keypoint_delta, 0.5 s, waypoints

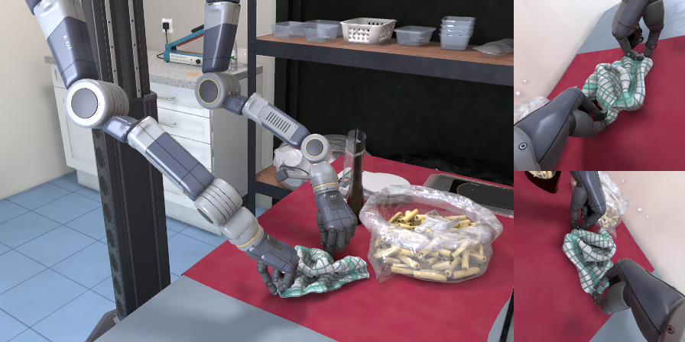R 46 610 798, 0 100 0, 100 0 5, 0, tips 16 39 123, 16 55 124, 7 45 63, -10 42 56, -22 42 51. L 168 608 930, 0 100 0, -35 0 94, 0, tips 15 -40 125, 16 -54 126, 6 -44 69, -10 -40 61, -21 -40 55. Camera 624, 0 40 92, 100 -1 0

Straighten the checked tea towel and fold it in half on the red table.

R500486500500501500500501500t500503499i500497499m500499500r500502499l501499500 L500487501499500500499500500t501488496i502513496m500500495r500499496l500499497
